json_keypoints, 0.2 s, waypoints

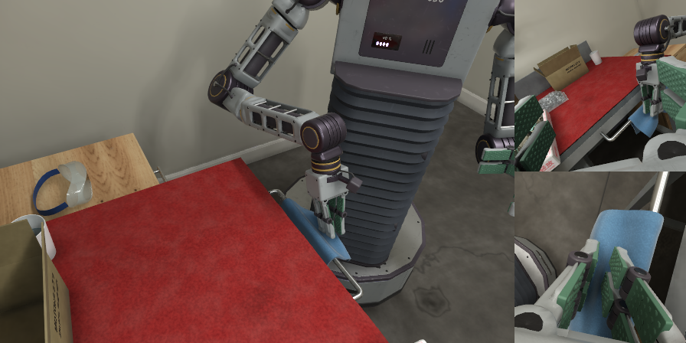R 486 -85 724, 27 25 -93, 70 -71 0, 15. L 515 168 970, 21 -97 -9, -97 -20 -15, 112. Camera 1093 -110 1412, -72 -19 -67, -28 96 2
{"right": {"points": [454.1, -115.7, 835.3, 473.6, -72.5, 723.7, 498.3, -97.7, 723.8]}, "left": {"points": [489.1, 284.9, 980.0, 450.7, 155.0, 959.5, 578.5, 181.2, 979.7]}}

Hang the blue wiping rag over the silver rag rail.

{"right": {"points": [454.3, -115.9, 835.4, 468.9, -67.7, 723.8, 503.0, -102.5, 723.9]}, "left": {"points": [489.1, 284.8, 979.9, 450.7, 154.9, 959.5, 578.5, 181.1, 979.8]}}
